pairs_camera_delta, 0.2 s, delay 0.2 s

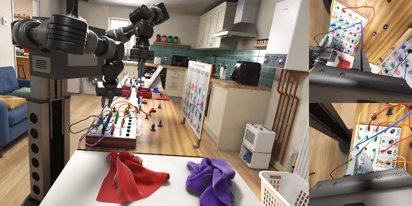R -229 8 996, -28 73 63, 91 -1 41, 19. L -68 -141 1038, -8 99 15, 96 3 29, 3. Base. Camera 1215, 10 -97 -23

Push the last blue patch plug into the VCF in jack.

R: position x=+100 y=-11 z=-17 rotation rx=-1.0 ry=+17.1 rz=+4.3 grip=+26 | L: position x=+0 y=+0 z=+0 grip=-2 | base forward=+0 left=+0 turn_left=+0.0
